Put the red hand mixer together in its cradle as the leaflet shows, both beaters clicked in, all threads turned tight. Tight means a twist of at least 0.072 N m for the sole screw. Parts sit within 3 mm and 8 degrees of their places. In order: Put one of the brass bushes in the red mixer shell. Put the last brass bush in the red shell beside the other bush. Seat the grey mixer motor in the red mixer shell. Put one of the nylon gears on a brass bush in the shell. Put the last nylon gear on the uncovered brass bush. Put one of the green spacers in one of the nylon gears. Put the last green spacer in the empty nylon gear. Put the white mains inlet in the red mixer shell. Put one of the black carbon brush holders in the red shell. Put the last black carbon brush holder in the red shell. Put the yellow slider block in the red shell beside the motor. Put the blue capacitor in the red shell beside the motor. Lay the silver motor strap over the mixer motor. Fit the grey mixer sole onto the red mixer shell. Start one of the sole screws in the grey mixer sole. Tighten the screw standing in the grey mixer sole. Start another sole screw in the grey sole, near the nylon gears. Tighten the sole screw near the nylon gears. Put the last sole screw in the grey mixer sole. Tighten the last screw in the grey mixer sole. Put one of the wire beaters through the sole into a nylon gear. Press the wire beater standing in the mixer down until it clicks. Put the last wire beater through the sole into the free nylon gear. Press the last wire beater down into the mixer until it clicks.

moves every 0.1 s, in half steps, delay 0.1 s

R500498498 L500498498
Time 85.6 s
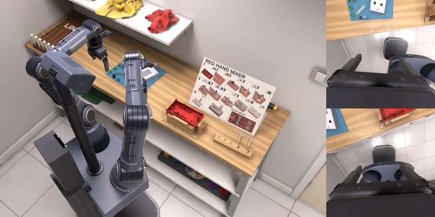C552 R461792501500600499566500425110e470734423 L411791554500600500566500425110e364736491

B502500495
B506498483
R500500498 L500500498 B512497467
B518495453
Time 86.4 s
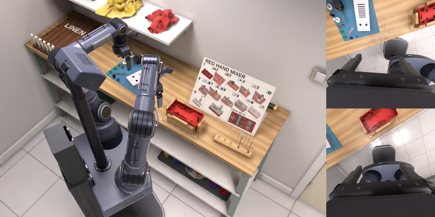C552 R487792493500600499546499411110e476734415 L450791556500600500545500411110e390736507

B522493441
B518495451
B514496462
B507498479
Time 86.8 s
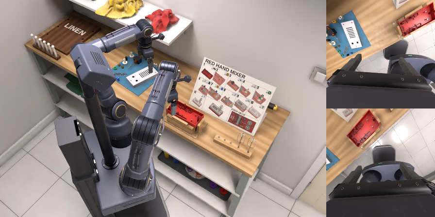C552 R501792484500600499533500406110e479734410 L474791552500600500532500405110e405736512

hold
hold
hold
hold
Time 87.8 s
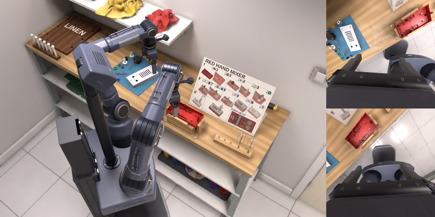C552 R502792483500600499531500405110e479734408 L477792551500600500530500405110e409737513

R498526498e500530500 L498528498e500530500
R498534498e500538500 L498536498e500538500
R498542498e500540500 L498542498e500540500
R498552498e500542500 L498552498e500542500
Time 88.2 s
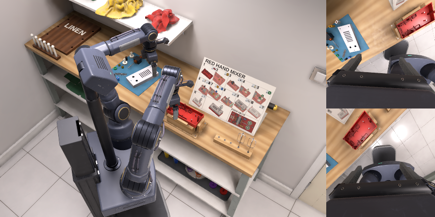C552 R502799483500600499531499405110e479742408 L477799551500600500530500405110e409744513

R500550498e500540500 L498548498e500540500
R498544498e500540500 L498542498e500540500
R498536498e500540500 L498536498e500540500
R498536498e500540500 L498536498e500540500
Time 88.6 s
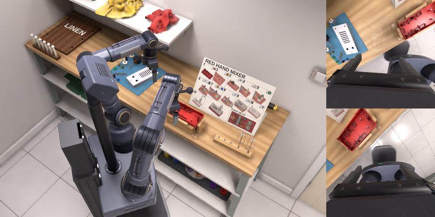C552 R502810483500600499531499405110e479751408 L477809551500600500530500405110e409753513

R498540498e500540500 L500538498e500540500
R498540498e500542500 L500538500e502540500
R500540498e500542500 L498540500e500542500
R500536498e500540500 L498538498e500540500
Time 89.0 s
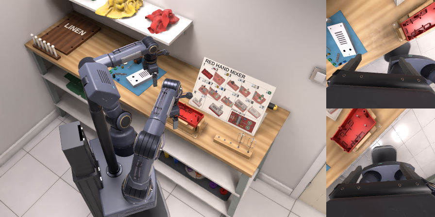C552 R502819483500600499531499405110e479760408 L477818551500600500530500405110e409762513

R498538498e500540500 L498540498e500540500
R498538500e500540500 L498538498e500540500
R498538500e500540500 L498538498e500540500
R498540498e500540500 L498538498e500540500
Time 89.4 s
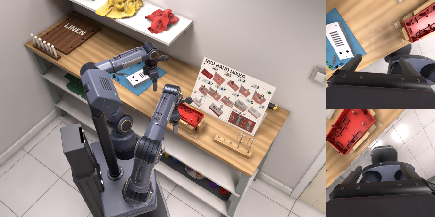C552 R502826483500600499531500405110e479766408 L477826551500600500530500405110e409769513

R498538498e500540500 L498536498e500540500
R498540498e500542500 L498538498e500542500
R498540498e500542500 L500540498e500542500
R500538498e500540500 L500540498e500540500
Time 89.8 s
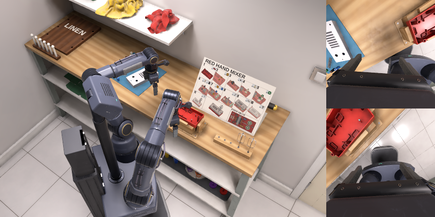C552 R502836483500600499531499405110e479778408 L477836551500600500530500405110e409780513

R500540498e500540500 L498540498e500540500
R498538498e500540500 L498536500e500540500
R498536498e500540500 L498534500e500540500
R498530500e500540500 L498530498e500540500
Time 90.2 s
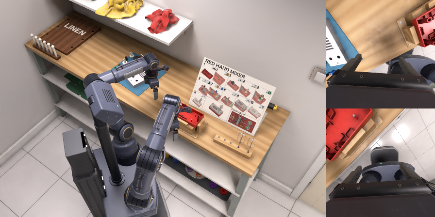C552 R502845483500600499531499405110e479786408 L477844551500600500530500405110e409789513

R498524498e500536500 L498524498e500536500
R498512498e500520500 L500512498e500520500
hold
hold
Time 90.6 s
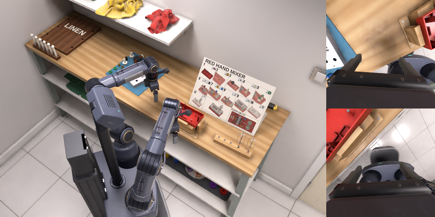C552 R502849483500600499531499405110e479791408 L477849551500600500530500405110e409794513

R503502484 L493486503500496500500
R509504465 L487472514500490500500
R516506442 L470466537500482500500
R520508422 L453472562500474500469
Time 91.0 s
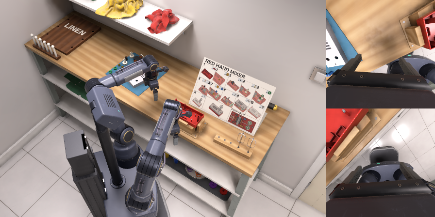C552 R504850478500600500531500405110e479791402 L475845554500600500535500406110e409794512

R525510405 L439482579500464500500
R529512396 L431492588500454500460
R530512394 L430500592502450500460
R527512395 L432508592502446500460
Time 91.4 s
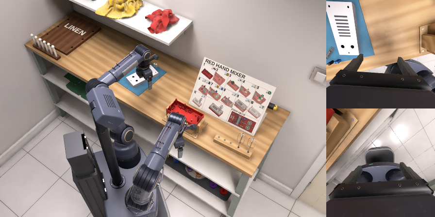C552 R510852457500600500531500405110e475793385 L462842571501600499560499420086e413793513

R530512392 L430514594502442500460
R529510396500502500500 L430516592502442500461
R527510397 L433520590502442500500
R527512399 L433524590500442500500
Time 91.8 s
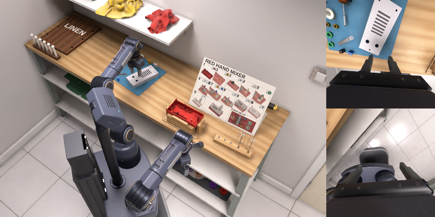C552 R516855434500600501530501405110e467797371 L447845592501600500588499453028e420793521

R523510415 L433526588500444500500
R520506431 L435530589502448502500
R515504448 L435538589502452502500
R510504463 L438542583502456500500
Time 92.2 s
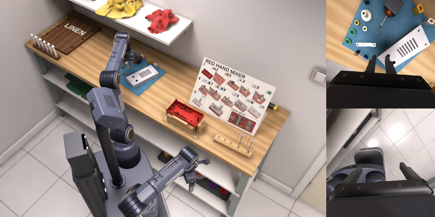C552 R521857417500600500530500405110e462800365 L433851612500600500600500493025e427798537

R504502482 L450544567502466500500
R501500494 L461546553502476500500
L478540530502486500500
L492528509500494500500
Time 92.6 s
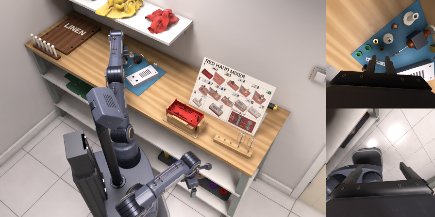C552 R522857414500600500530500405110e461800364 L422861626500600500599500516025e429804548

L498514500
hold
L500500498
hold
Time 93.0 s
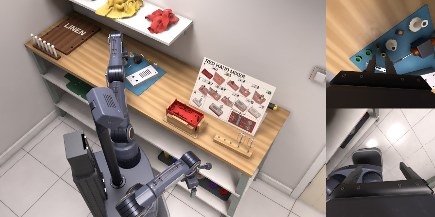C552 R522857414500600500530500405110e461800364 L422864626500600500598500517025e429804549

hold
hold
hold
R499500496 L498496498
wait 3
L504502501
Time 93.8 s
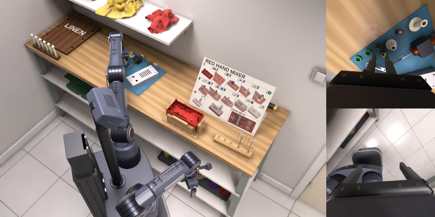C552 R522857414500600500530500405110e461800364 L422864626500600500599500517025e429804548

L507506504
L509508506
L507510506
L504512503
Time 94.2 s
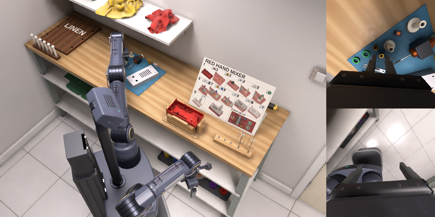C552 R522857414500600500530500405110e461800364 L424866628500600500599500517025e430805550

L500514500
L500514500
L500512500
L498508498
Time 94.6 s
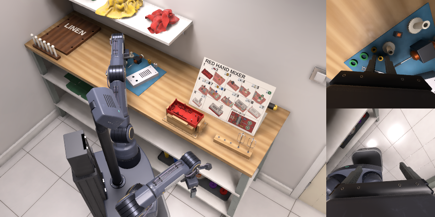C552 R522857414500600500530500405110e461800364 L424869628500600500599500517025e430805550

L498502498
hold
L500498498502500500487
hold
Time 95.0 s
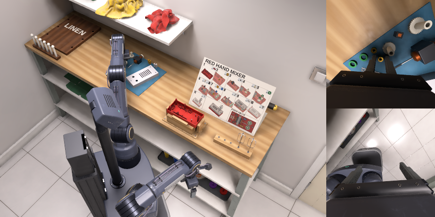C552 R522857414500600500530500405110e461800364 L424869628500600500599500517025e430805550

hold
hold
hold
hold
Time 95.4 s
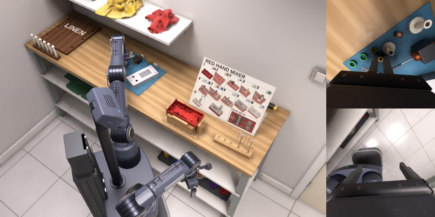C552 R522857414500600500530500405110e461800364 L424869628500600501599500517015e430805550

L498498500500500500496
hold
hold
hold
L500482498
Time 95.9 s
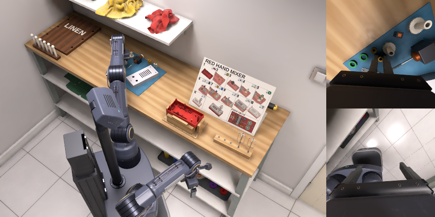C552 R522857414500600500530500405110e461800364 L424869628500600500599500517015e430805550

L501464494
L509454484
L522452470500502500500
L542454445500504500500
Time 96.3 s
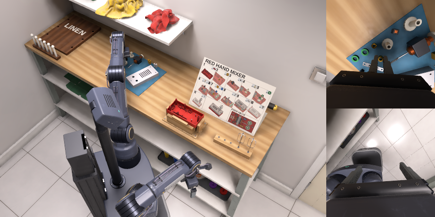C552 R522857414500600500530500405110e461800364 L426861625500600501599500517015e430803546

L556456424498506500500
L567460414498508500500
L569466410500510500500
L569470410500510500500
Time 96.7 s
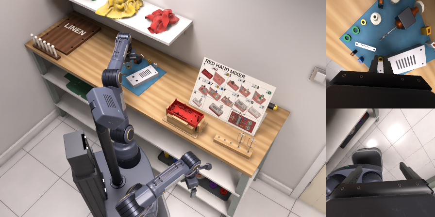C552 R522857414500600500530500405110e461800364 L440852607499600501599500511015e425795530

L572472408498510498500
L574476409498512498500
L574476409498512500500
L573478411498512500500e481498472
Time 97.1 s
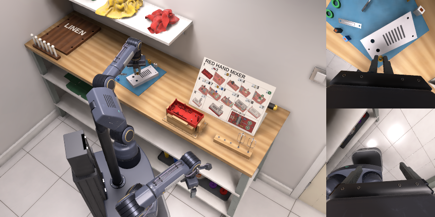C552 R522857413500600500530500405110e461800364 L456847587500600501600500502015e417793520

R500498500 L576480409498512500500
L573482411500512500500
L575482411498514500500
L577484412498514500500
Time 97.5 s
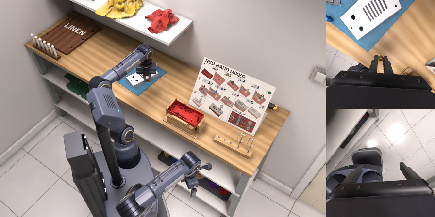C552 R522857413500600500530500405110e461800364 L472843568499600501600501493015e414793517

L579486412498512498500
L577488412498512498500
L579488412498514500500
L579490414500512500500
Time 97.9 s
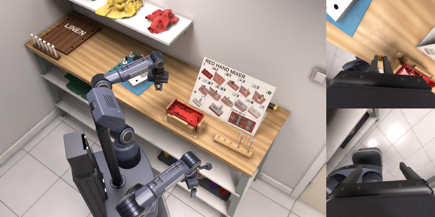C552 R522857413500600500530500405110e461800364 L489840548500600501599500483015e417794523

L581492414500512500500
L582492419498512498500
L584494417498512498500
L585500421498510500500
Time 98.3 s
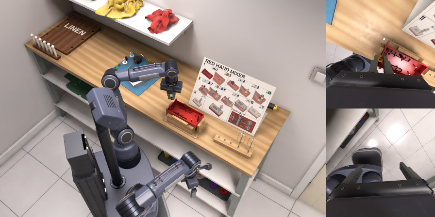C552 R522857413500600500530500405110e461800364 L508838530500600501597500474015e431796533

L587504424500510500500
L587510432500508500500
L588514440498506498500
L574522466498506498500
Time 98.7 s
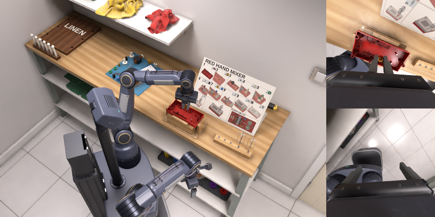C552 R522857413500600500530500405110e461800364 L527841514499600500595501468015e455801537

L555528489
L532528502500502498500
L513524505e513510509
L501512504
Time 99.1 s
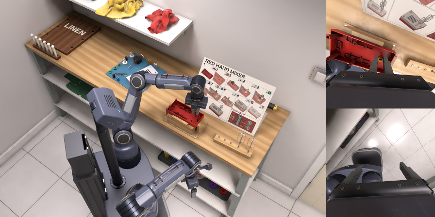C552 R522857413500600500530500405110e461800364 L536847513500600500594500466015e463804537

L498504502
hold
hold
hold
hold
L498498502
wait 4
L500500498
hold
